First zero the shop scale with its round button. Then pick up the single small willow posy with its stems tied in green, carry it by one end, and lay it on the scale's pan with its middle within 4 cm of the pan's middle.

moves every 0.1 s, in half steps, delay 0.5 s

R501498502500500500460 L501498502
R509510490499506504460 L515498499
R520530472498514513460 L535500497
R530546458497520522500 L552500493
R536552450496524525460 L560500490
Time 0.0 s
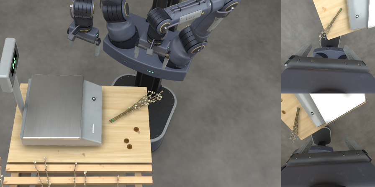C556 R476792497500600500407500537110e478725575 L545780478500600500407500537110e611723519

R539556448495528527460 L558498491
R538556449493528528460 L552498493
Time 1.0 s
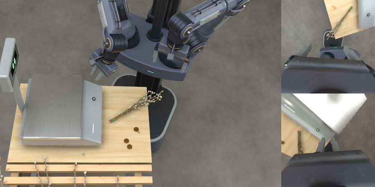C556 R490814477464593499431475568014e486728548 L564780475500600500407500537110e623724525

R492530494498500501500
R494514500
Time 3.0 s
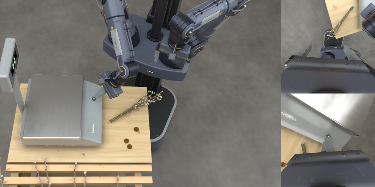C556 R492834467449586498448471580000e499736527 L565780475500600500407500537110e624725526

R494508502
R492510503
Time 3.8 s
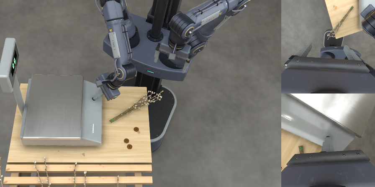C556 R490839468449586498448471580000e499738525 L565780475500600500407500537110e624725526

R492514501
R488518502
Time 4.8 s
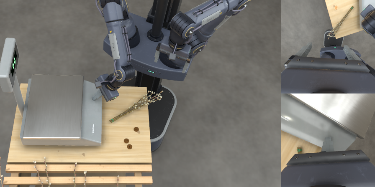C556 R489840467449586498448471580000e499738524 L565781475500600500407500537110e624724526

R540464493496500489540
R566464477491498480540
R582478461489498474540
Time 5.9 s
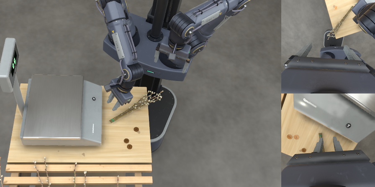C556 R511839457472595488442493581041e499739524 L565780475500600500407500537110e624725526

R499498503
hold
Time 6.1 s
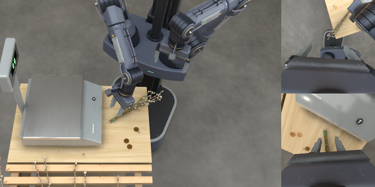C556 R514844454478596485442499581045e499741521 L565780475500600500407500537110e624725526

R499500503
R500512500
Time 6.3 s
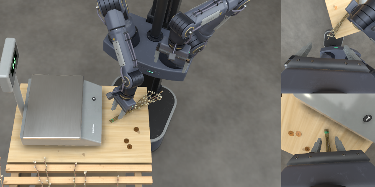C556 R516848454479597485441500581045e500743518 L565780475500600500407500537110e624725526

R502522499500498500500
R502526499500496500500
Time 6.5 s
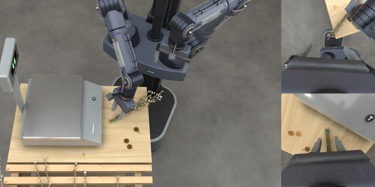C556 R516848453479597485441500581045e500744518 L565780475500600500407500537110e624725526

R500522500500496500484
R498520501
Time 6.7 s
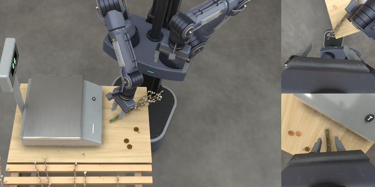C556 R516848453479597485441500581045e500743518 L565780475500600500407500537110e624725526

R498514501
hold
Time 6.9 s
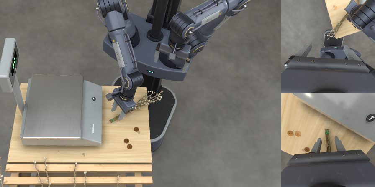C556 R516850453479597485441500581045e500744517 L565780475500600500407500537110e624725526

R501502504
hold
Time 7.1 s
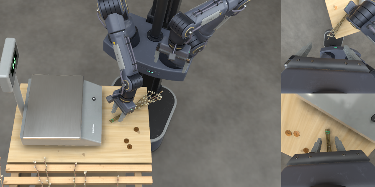C556 R516853453480597485440500580045e501745516 L565780475500600500407500537110e624725526

hold
R498498501500500500470
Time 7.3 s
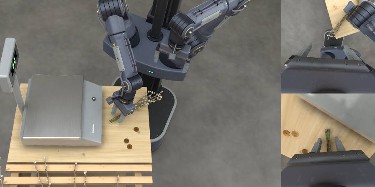C556 R516855453480597484439500579045e501746515 L565780475500600500407500537110e624725526

hold
hold
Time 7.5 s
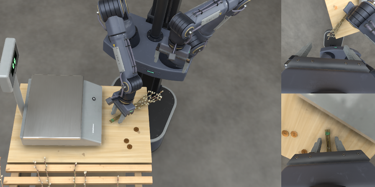C556 R516855453480597484439500579045e501747515 L565780475500600500407500537110e624725526

R501492502
R501482504e491494505
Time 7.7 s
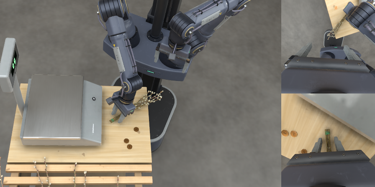C556 R516855453480597484439500579034e501747515 L565780475500600500407500537110e624725526

R501464502e489488512
R499448503e488480521
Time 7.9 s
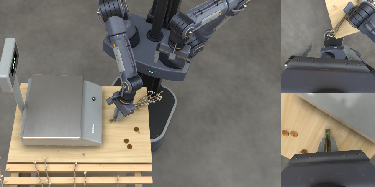C556 R516855453480597485439500579015e501747515 L565780475500600500407500537110e624725526

R499438503e489478525
R499442503e491480522
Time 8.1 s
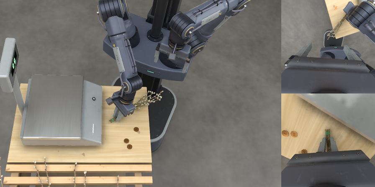C556 R516855453480597485439500579015e501747515 L565780475500600500407500537110e624725526

R501458502e494488515
R501480502e498494507
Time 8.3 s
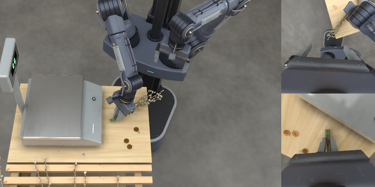C556 R516853453480597485439500579014e501746515 L565780475500600500407500537110e624724526

hold
hold
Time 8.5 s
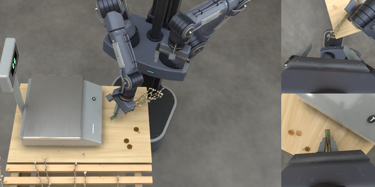C556 R516847453480597484439500579014e500744517 L565780475500600500407500537110e624724526

R490474497498490501500
R480448492499480503500
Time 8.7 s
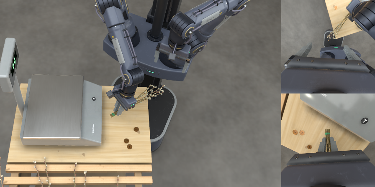C556 R516842453480597484439500579014e498742520 L565780475500600500407500537110e624724526

R465432484500472500500
R455436480500468500500
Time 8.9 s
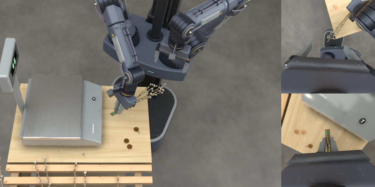C556 R516840453480597485439500579014e498741521 L565780475500600500407500537110e624724526

R440440474500464500500
R435448471500462500500
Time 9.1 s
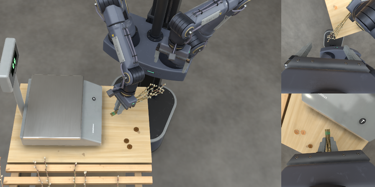C556 R516840453480597484439500579014e498741521 L565780475500600500407500537110e624724526

R430458467500462500500
R430466467500464500500
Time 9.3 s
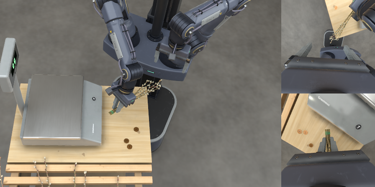C556 R514834451480596482432500573014e496739523 L565780475500600500407500537110e624724526

R427472466500464500500
R424476465500464500500
